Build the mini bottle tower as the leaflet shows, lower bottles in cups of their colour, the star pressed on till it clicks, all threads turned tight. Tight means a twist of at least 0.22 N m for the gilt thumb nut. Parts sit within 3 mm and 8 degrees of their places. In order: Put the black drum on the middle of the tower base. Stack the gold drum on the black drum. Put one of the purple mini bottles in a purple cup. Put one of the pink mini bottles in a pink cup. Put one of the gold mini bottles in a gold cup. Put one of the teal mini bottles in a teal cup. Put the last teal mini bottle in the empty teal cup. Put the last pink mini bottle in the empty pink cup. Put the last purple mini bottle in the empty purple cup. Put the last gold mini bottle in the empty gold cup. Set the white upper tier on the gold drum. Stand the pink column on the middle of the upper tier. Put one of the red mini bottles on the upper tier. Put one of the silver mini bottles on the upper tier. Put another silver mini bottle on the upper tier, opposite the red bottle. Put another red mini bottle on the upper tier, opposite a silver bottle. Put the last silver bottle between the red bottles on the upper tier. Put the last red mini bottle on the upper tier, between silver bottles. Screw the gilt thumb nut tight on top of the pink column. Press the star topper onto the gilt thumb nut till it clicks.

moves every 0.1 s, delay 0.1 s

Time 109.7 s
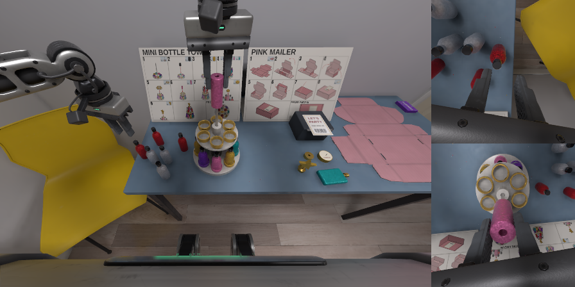C552 R500552334500600500401500490029e564495301 L427592333500600500403500524032e379533279 E500553

R500516500 L506507500
R500527500 L506512500
R500534500e501511506 L505515500
R500533500e500511506 L503514500
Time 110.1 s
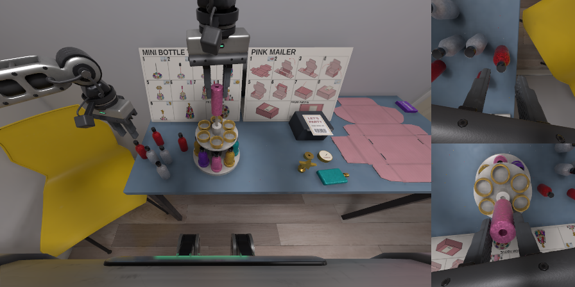C552 R500562334500600500401500490029e565499303 L429596333500600500403500524035e380534281 E500553

R500526500e500510505 L501511500
R500516500e500507503 L500507500
R500508500e500503501
R500504500
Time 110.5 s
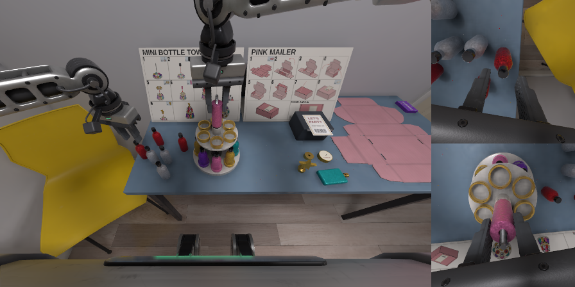C552 R500570334500600500401500490029e565501305 L429599333500600500403500524035e380535281 E500553

R500502500500500500517
hold
hold
hold
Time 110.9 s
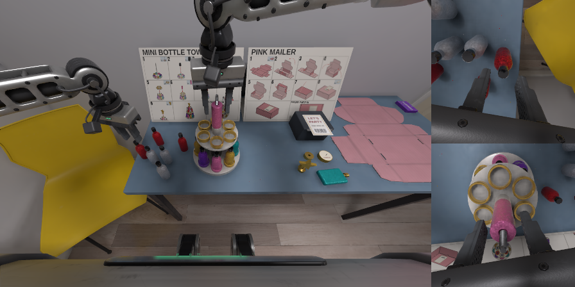C552 R500570334500600500401500490046e565502305 L429599333500600500403500524035e380535281 E500553

R500499500
R500493500
R500485500
R500474499500502500500
R500468497500504500500
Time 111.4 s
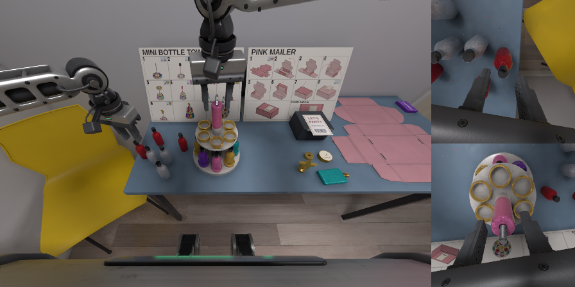C552 R500566334500600500401500490046e565501304 L429599333500600500403500524035e380535281 E500553

R500478490500507500500
R500493481500511500500
R503508474500511500500e508491494
R509517473500511500500e512493494
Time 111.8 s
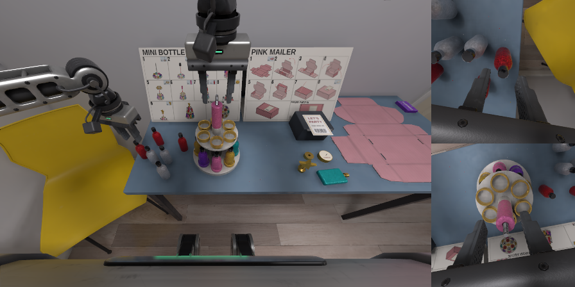C552 R500560326500600500400500504046e567495301 L429599333500600500403500524035e380535281 E500553

R521519481499513500500e520497493
R533518492499516500500
R543517501500518500500
R549517505500517500500
